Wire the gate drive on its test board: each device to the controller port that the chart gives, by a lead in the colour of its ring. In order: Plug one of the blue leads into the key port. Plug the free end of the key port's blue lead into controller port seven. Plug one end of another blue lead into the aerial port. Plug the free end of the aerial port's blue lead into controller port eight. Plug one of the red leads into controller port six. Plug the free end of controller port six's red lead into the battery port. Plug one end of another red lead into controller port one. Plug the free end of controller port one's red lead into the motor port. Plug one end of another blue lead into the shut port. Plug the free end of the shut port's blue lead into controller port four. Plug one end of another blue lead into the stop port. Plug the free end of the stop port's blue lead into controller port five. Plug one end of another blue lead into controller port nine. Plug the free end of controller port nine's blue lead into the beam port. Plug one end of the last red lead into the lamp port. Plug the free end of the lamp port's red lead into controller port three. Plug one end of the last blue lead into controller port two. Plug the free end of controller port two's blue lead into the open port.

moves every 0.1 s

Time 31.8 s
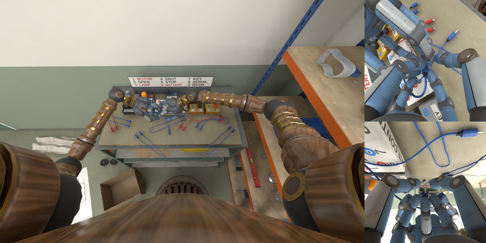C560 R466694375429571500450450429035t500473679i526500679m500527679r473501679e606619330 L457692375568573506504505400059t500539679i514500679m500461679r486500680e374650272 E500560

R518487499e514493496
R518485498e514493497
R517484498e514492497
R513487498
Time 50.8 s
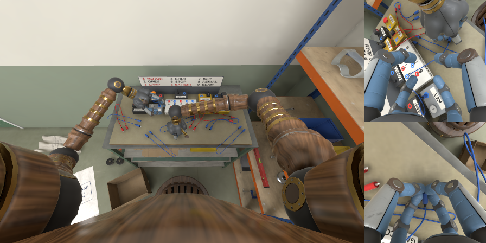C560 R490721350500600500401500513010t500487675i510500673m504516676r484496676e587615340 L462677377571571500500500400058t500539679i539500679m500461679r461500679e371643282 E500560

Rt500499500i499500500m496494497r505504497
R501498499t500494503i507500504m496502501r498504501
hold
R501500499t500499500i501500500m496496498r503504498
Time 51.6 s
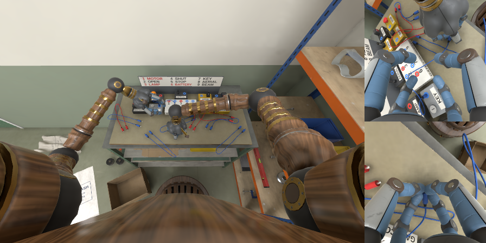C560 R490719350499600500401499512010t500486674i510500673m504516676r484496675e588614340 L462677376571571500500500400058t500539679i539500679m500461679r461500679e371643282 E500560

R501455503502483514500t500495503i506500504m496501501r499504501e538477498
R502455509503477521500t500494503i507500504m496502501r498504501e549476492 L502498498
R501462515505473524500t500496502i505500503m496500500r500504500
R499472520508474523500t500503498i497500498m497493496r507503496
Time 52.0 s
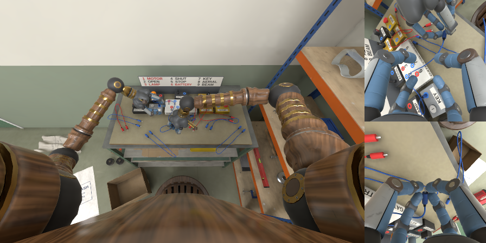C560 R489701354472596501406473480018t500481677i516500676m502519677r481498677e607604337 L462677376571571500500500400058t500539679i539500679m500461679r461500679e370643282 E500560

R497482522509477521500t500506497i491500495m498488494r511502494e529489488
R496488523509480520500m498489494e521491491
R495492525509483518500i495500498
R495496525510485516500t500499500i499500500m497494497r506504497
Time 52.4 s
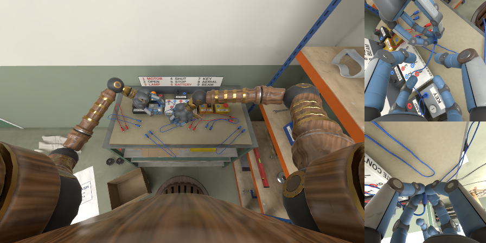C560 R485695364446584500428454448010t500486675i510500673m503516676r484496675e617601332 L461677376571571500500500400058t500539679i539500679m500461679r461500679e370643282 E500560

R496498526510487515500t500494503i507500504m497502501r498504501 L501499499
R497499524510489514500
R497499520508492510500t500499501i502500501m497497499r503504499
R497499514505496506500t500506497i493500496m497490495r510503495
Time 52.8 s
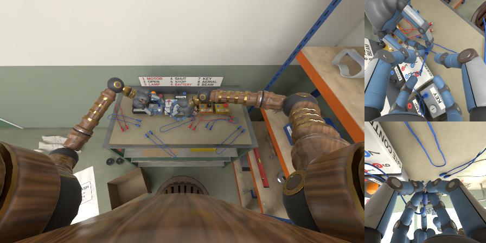C560 R483694374431573500448450431018t500481677i516500676m502518677r482498677e618609327 L461677376571571500500500400058t500539679i539500679m500461679r461500679e370643282 E500560

R498500506502498503500i492500495m498489494
Rt500505497i493500496m497489494r510503495
Ri496500498
Rt500497502i503500502m496498499r502504499
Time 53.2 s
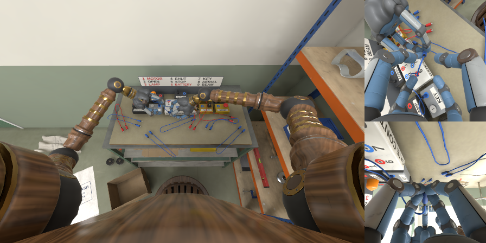C560 R482694376429571499450450429010t500487674i510500673m504516676r484496676e618612326 L461677376571571500500500400058t500539679i539500679m500461679r461500679e370643281 E500560

Rt500495503i507500504m496501501r498504501
hold
R502499499t500501500i499500500m497495498r504503498 L502499499
Rt500506497i492500496m498489494r511502495
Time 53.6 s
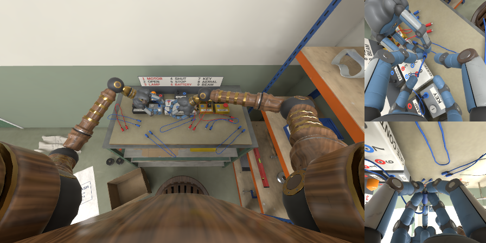C560 R482694376429571499450450429016t500483677i516500676m502518678r482498677e618612326 L462677376571571500500500400058t500539679i539500679m500461679r461500679e370643282 E500560

Ri491500495m498488493r512502494
Rt500505498i493500496m498489494
Rt500501500i498500499m497492496r507504497
Rt500495503i505500503m497500501r499504501
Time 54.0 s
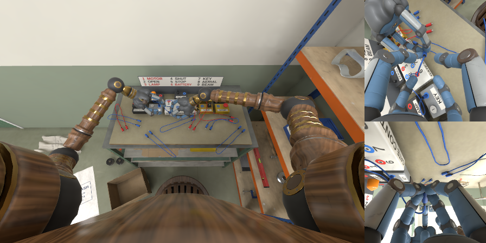C560 R483694376429571499450450429009t500487675i510500674m503515676r485496676e618612326 L462677376571571500500500400058t500539679i539500679m500461679r461500679e370643282 E500560

Rt500495502
hold
Rt500502498i497500498m497494496r506503497
Rt500507497i491500495m498488493r512503494
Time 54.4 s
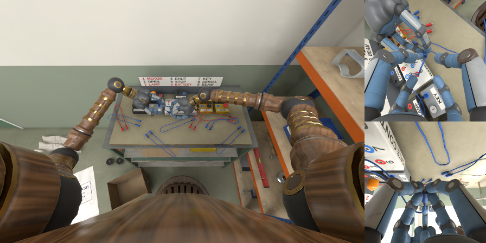C560 R483694376429571499450450429015t500483677i514500676m502517678r482497677e618612326 L462677376571571500500500400058t500539679i539500679m500461679r461500679e370643282 E500560

Rt500507497 L502501498
Rt500504498 L506504499
Rt500498501i501500501m496496498r503504498 L512510500499501501500
Rt500495502i506500503m496500500r499504500 L521518500498502503500
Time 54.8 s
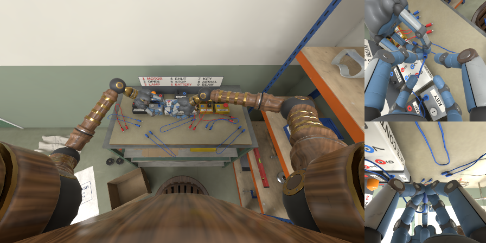C560 R483694376429571500450450429009t500487675i510500674m504516677r485496676e618612327 L464679377570571499499499400058t500539679i539500679m500461679r461500679e372644283 E500560

L527523500498502503500
Rt500499500i501500500m497495498r504503498 L527524499498502502500
R501499498t500505497i493500496m498489494r510503494 L521520498
Rt500507497i491500495m498488494r512502494e499498502 L513512498e506501506
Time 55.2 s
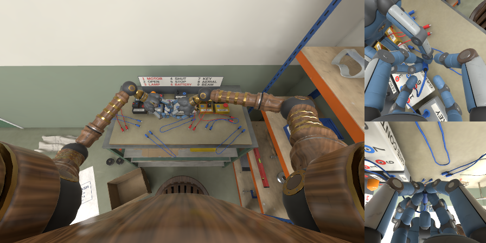C560 R483694376429571499450450429012t500485676i513500675m503516677r484497677e618612326 L475689376568573495496496400058t500539679i539500679m500461679r461500679e378646288 E500560

Rt500505498m497489494 L506505498
Rt500501499i497500498m496492495r508504496
Rt500495502i505500503m496501500r499504500
hold
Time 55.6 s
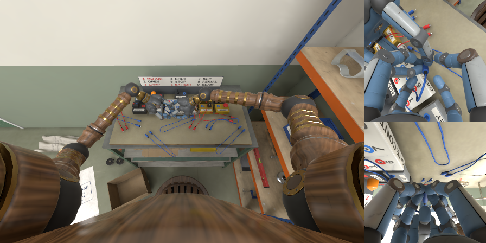C560 R483694376429571500450450429011t500486675i511500674m503516677r484496676e618611327 L476691376568573495497496400058t500539679i539500679m500461679r461500679e378646288 E500560

Rt500497502i504500502m497499500r500504500
Rt500503499i496500498m498492496r507503496
Rt500507497i491500495m498487494r512502494
Rm498488493
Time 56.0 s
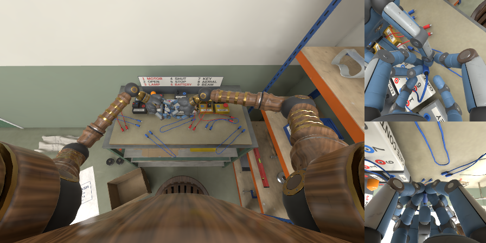C560 R483694376429571499450450429012t500485676i512500675m503516677r484497676e618611327 L476691376568573495497496400058t500539679i539500679m500461679r461500679e378646288 E500560

hold
Rt500499501i501500501m497497499r503504499
Rt500496502i505500503m497501501r499504501 Li498500500r502500500
Li489500501r511500501
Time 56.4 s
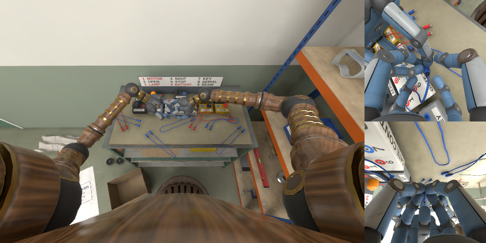C560 R483694376429571499450450429010t500486676i512500675m502515677r485497677e618611327 L476691376568573495497496400058t500539679i539500679m500461679r461500679e378646288 E500560

Rt500499500i501500500m498497498r502503499
Rt500505497i493500496m498491495r509502495 Li489500501r511500501
Rt500507496i490500494m498489493r511502493 Li489500500r511500500
Ri492500496m498489494r511502494 Li489500500r511500500
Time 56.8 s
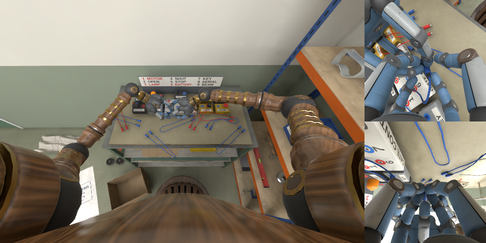C560 R483694376429571499450450429008t500487675i511500674m503515676r485497676e618611327 L476691376568573495497496400058t500539679i526500681m500461679r474500681e378646288 E500560

Rt500501500i499500499m497494497r505503497 Li489500500r511500500
Rt500496503i505500503m497501501r499503501 Li489500498r512500498
Rt500496502 Lr512499497
Lr515499495
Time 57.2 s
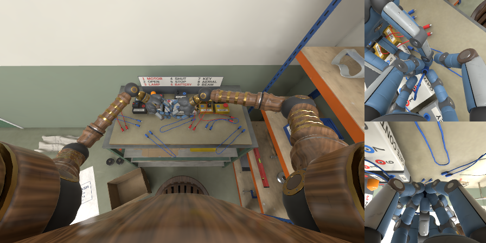C560 R483694376429571499450450429011t500484677i514500676m502515677r485497677e618611327 L476691376568573495497496400058t500539679i515500680m500461679r484500681e378646288 E500560

Rt500501499i498500499m498497498r503503498 Li496500498r516499493
Li493500497r518499491
Rt500502499i497500498m498496498r503503498 Li489499495r517499490
Rt500502499i497500498m498495498r504503498 Li485499493r513499492
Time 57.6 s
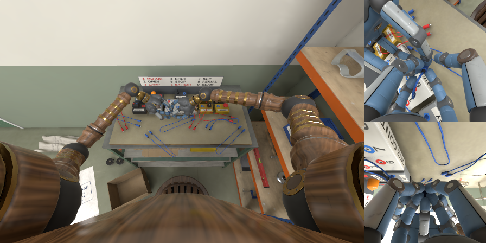C560 R483694376429571500450450429010t500485676i513500676m502515676r485497676e619611327 L476691376568573495497496400058t500539679i517500681m500461679r488500681e378646288 E500560

Rt500503499i496500498m498494497r505503497 Li481499490r509499493
Rt500501500i498500499m498496498r504503498 Li479500488r507500495
Rt500495501i505500501m498503500r498503500
Rt500489502i513500503m498510502r491503502
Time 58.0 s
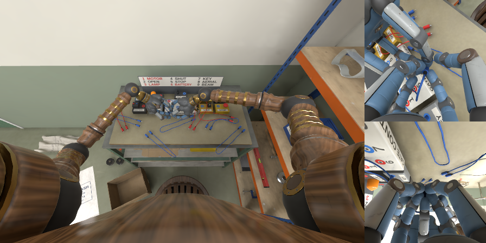C560 R483694376429571499450450429011t500485676i512500675m502515676r485497676e618611327 L476691376568573495497496400058t500539679i512500679m500461679r483500681e378646288 E500560

Rt500488503i514500504m498512503r489503503
Rt500492502m498511503r489503503 L500500499
Rr492502502
Rr496501501
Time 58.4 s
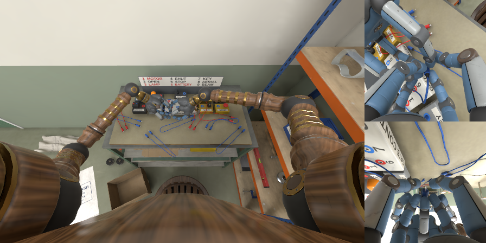C560 R483694376429571499450450429032t500474679i525500679m500525679r474500679e618611327 L476691376568573495497496400059t500539679i508500677m500461679r481500682e378646288 E500560

Rm500504501r499500500
Rr501500500
R502500499
R506499499
R513496498m501503501
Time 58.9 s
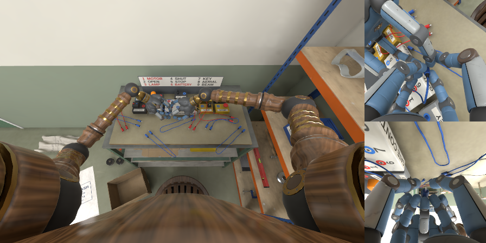C560 R484694376429571499450450429035t500473679i526500679m499528679r473500679e619611326 L476691376568573495497496400059t500539679i508500677m500461679r481500682e378646288 E500560

R517491498m501501500
R518486499m501499500
R517484499m500498500
R516483499e512489496
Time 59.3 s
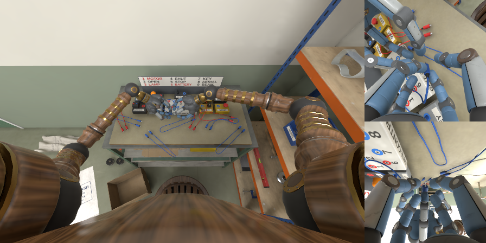C560 R491689376429571500450450429036t500473679i526500679m500528679r473500679e625609323 L476691376568573495497497400059t500539679i508500677m500461679r481500682e378646288 E500560

R511487498
R506494499500500500500
R501498499
hold
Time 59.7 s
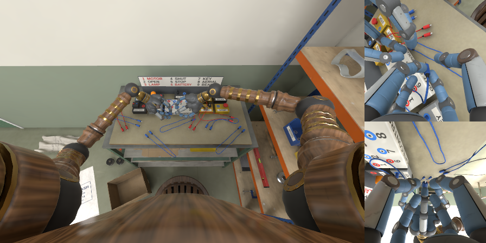C560 R494686376429571500450450429035t500473679i526500679m500527680r473500679e628606322 L476691377568573495497496400059t500539679i508500677m500461679r481500682e378646288 E500560

hold
hold
Lt500486500i506500503m500511501
Lt500486503i510501504
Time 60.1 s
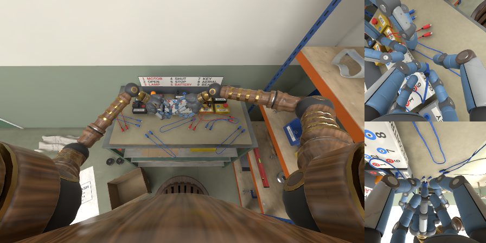C560 R494686376429571500450450429035t500473679i526500679m500527680r473500679e628606322 L476691376568573495497496400047t500532679i512500679m500465680r483500681e378646288 E500560

Lt500486503i512501505m500511501r513500494
Lt500484499m500511500r508500496
Li497500499m500511500
Li491500497m500511500
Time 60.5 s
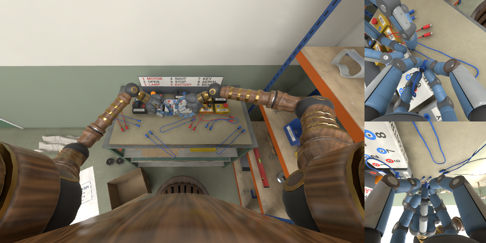C560 R494686376429571500450450429035t500473679i526500679m500527680r473500679e628606322 L476691376568573495497496400017t500515680i521500682m500478681r491499677e378646288 E500560

Lt500495498m500512498r501500499
hold
hold
Lt500495498i487500494m500509496r503501499
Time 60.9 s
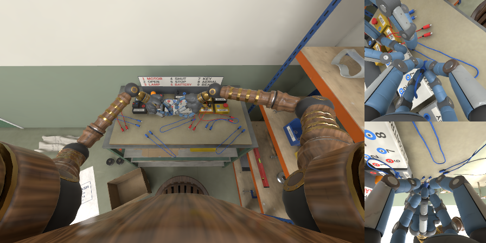C560 R494686376429571500450450429035t500473679i526500679m500527680r473500679e628606322 L476691376568573495497496400010t500514680i519500682m500484681r490499678e378646288 E500560

Lt500487493i475500486m500521488r515501491
Lt500479487i464500476m500531479r526501482
Lt500476484i461500472m501534475r530500478
Li461500473r529500479
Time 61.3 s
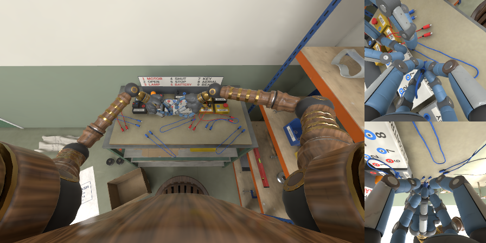C560 R494686376429571500450450429035t500473679i526500679m500527680r473500679e628606322 L476691376568573495497496400006t500512679i517500682m499487679r491500677e378646288 E500560

hold
Lt500478485
Lt500483489i468500480m501526483r521500486
Lt500484490i470500481m501524484r520500487
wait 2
R507502497499501498500 L502493501499498503500
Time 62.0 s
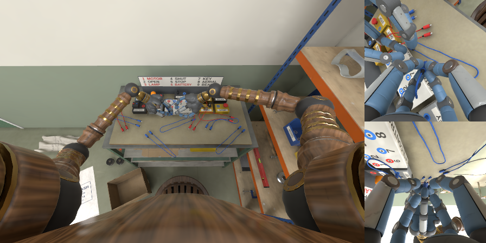C560 R494686376429571500450450429035t500473679i526500679m500527680r473500679e628606322 L476691376568573495497496400006t500512679i518500682m499487679r491500677e378646288 E500560

R517507494498503494500 L504487505498495507500
R531513491494508485500 L510486514496489513500
R542518488491512477500 L517487522494483519500
R546520487491515473500e496472515 L521490526495479523500t500482489i467500479m501528482r523500485e522478553
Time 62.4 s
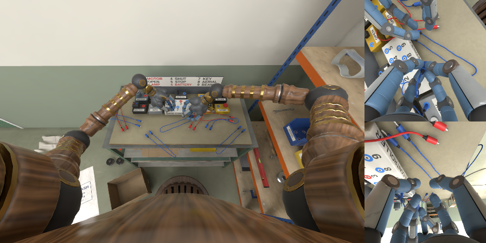C560 R510693372449586500429459442035t500473679i526500679m500527680r473500679e631595325 L481686385550587501518490402006t500512679i517500682m499487679r491500677e379639301 E500560

R545521487491517470500e490488513 L521493527496477524500t500479487i464500476m501530479r526500482
R544520487493518470500e487497512 L520498526498475524500t500477485i461500473m501533476r528500479
R542519488496517473500e486495513 L518502527502473524500
R539518489498514477500e485495513 L517509526504474522500
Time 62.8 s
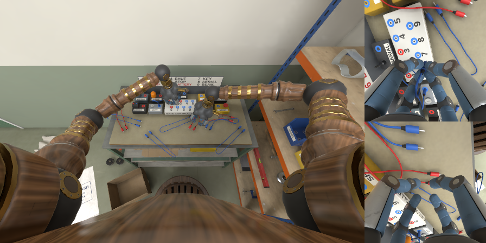C560 R530703367487599501407488467035t500473679i526500679m500527679r473500679e627591328 L488686397514598511555501416006t500512679i517500682m499487679r491500677e393629322 E500560

R530513491499510483500 L514520524505477519500
R520509493499505490500 L509529519505482515500
R510505496499502495500 L503526511504490509500
L499518504
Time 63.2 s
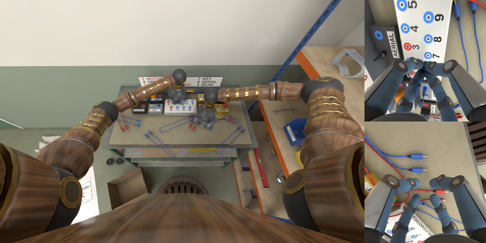C560 R537706365499600500404499474035t500473679i526500679m500527679r473500679e625591330 L490697404493598517570517431006t500512679i517500682m499487679r491500677e409627331 E500560

L496509500
Lt500483490i469500481m501525484r521500487
L498500498500500500500t500484490i470500481r520500487
hold
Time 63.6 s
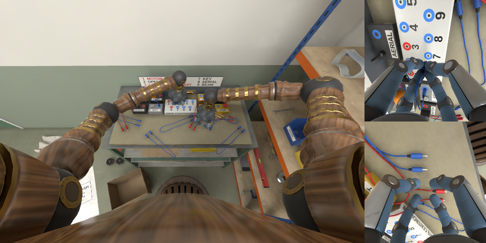C560 R538706365500600500404500473035t500473679i526500679m500527679r473500679e625590330 L490698405493598517570517431006t500512679i517500682m499487679r491500677e411628331 E500560

hold
hold
R498499499
L498499498
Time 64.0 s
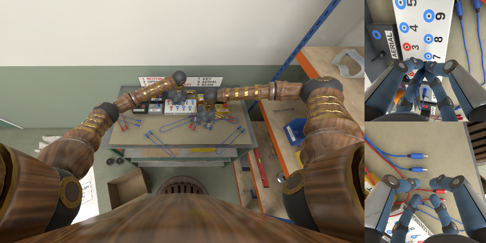C560 R537706365500600500404500473035t500473679i526500679m500527679r473500679e625591330 L490699405493598517570517431006t500512679i517500682m499487679r491500677e410628331 E500560

hold
hold
hold
L498506499
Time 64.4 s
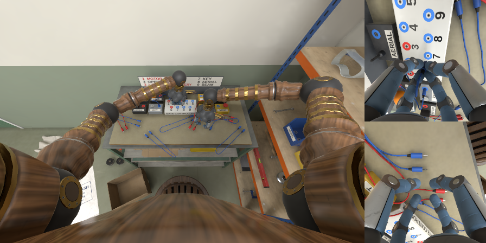C560 R537706365500600500404500473035t500473679i526500679m500527679r473500679e625591330 L490699405493598517570517431006t500512679i518500682m499487679r491500677e410628331 E500560

L497512499
L497514498
L498511499
L499508499e503500501
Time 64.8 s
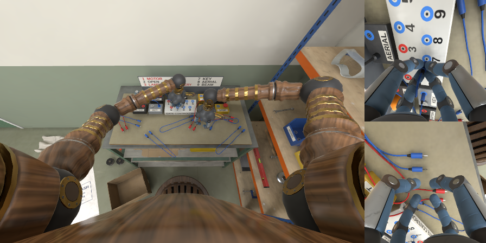C560 R537706365500600500404500473035t500473679i526500679m500527679r473500679e625591330 L489705405493598517570517431006t500512679i518500682m499487679r491500677e411630329 E500560

L500506499e502499502
L499505499
L499504499
Lt500482489i467500479m501527482r523500485
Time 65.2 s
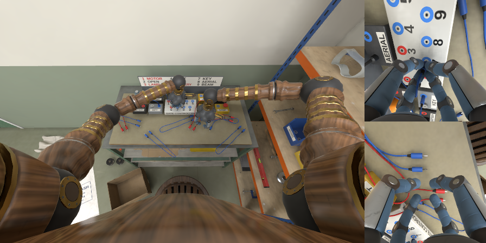C560 R537706365500600500404500473035t500473679i526500679m500527679r473500679e624590331 L489706405493598517570517431006t500512679i517500682m499487679r491500677e411630329 E500560

L499502498t500479487i464500476m501530479r526500482
Lt500477485i461500473m501533476r529500479
hold
Lt500474482i456501468m501538471r533500474
Lt500469477i450501459m501544463r540500466
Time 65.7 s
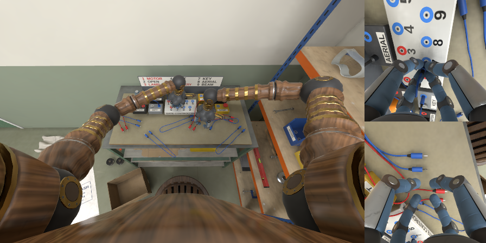C560 R537706365500600500404500473035t500473679i526500679m500527679r473500679e624590331 L489706405493598517570517431005t500512679i517499682m499487679r491500677e411630329 E500560

Lt500468476i449501457m501545461r541500464
L498506499m501546461
L498510499i448501456
L498511498
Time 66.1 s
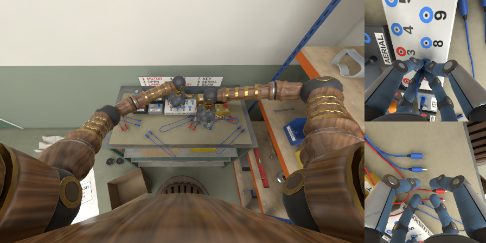C560 R537706366500600500404500473035t500473679i526500679m500527679r473500679e624590331 L489708405493598517570517431005t500511678i517499682m499487679r492500677e411631329 E500560

L498512498
L498514499
L498513499
L498514499
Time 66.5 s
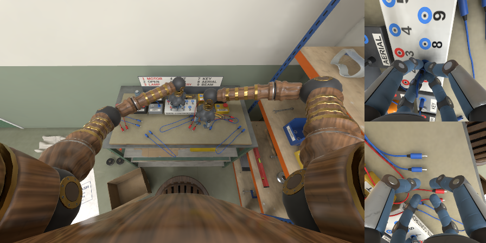C560 R537706366500600500404500473035t500473679i526500679m500527679r473500679e624591332 L489709406493598518570517431003t500510678i517498681m496488679r492499676e412632330 E500560

R499500500
hold
hold
L498507500
L499501499
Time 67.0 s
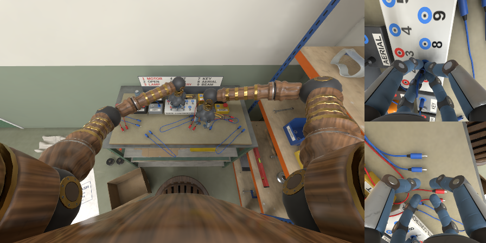C560 R537706366500600500404500473035t500473679i526500679m500527679r473500679e624591332 L489709405493598518570517431003t500511678i517498681m496488679r492501676e412632329 E500560

L499499499e502496504
L499498499
hold
hold
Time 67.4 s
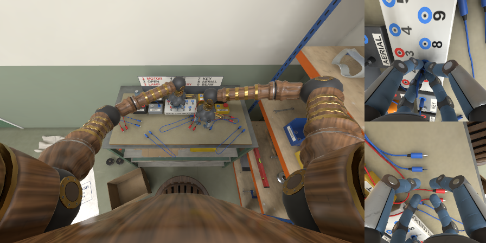C560 R537706365500600500404500473035t500473679i526500679m500527679r473500679e625590330 L489709404493598517570517431003t500511678i517498681m496488679r492501677e411631329 E500560

hold
hold
R502503497 L499499499t500470477i449502457m504544461r539499465
R505508495 L499500499t500483485i463502471m504530475r525499478
R510516492501501500500 Lt500508497i495502490m504499493r495499496
